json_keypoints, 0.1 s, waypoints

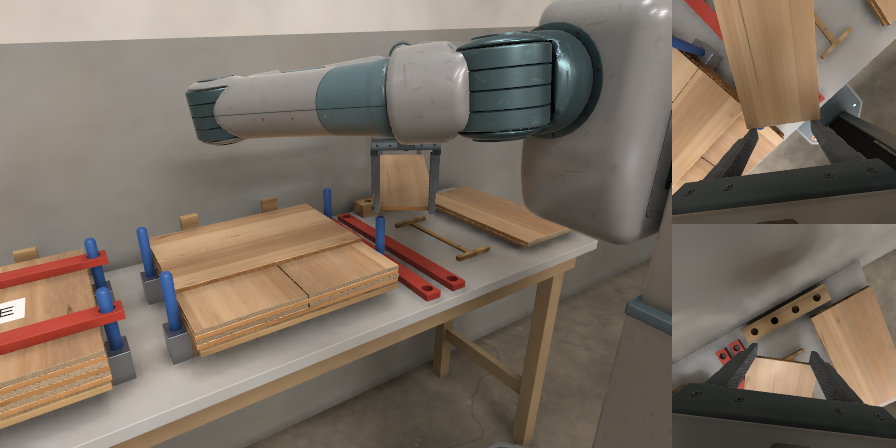R 722 -117 192, 4 -3 -100, -59 -81 0, 96. L 380 132 188, -5 2 -100, -59 -81 1, 97. Base. Camera -312 680 524, 80 -45 -39, -50 -87 -2
{"right": {"points": [717.1, -113.4, 312.2, 755.8, -69.9, 192.3, 687.8, -163.8, 192.3]}, "left": {"points": [385.2, 129.8, 308.1, 345.2, 84.8, 189.0, 413.9, 179.4, 187.5]}, "base": [0.0, 0.0, 0.000]}

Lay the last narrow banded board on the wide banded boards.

{"right": {"points": [678.8, -90.9, 312.3, 721.3, -53.2, 191.9, 635.6, -130.6, 192.7]}, "left": {"points": [424.8, 210.2, 308.3, 381.3, 171.1, 188.4, 467.8, 249.0, 188.1]}, "base": [-0.2, 0.0, 0.000]}
